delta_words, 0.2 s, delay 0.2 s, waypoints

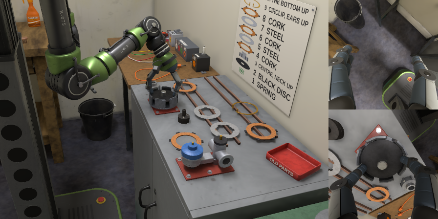R 7 539 1067, -3 100 1, -94 -3 34, 84, tips 0 -46 146, 12 44 149, -12 66 147. L -421 762 1545, 22 88 41, 83 5 -56, 126, tips 0 75 145, 12 -74 147, -12 -74 147. Base. Camera 1500, 1 50 86, 100 -2 0

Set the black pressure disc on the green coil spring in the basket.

R down 10 ccw 1 close 14t500500498i500485499m500500500 L right 1 tipaway 1 B500499500
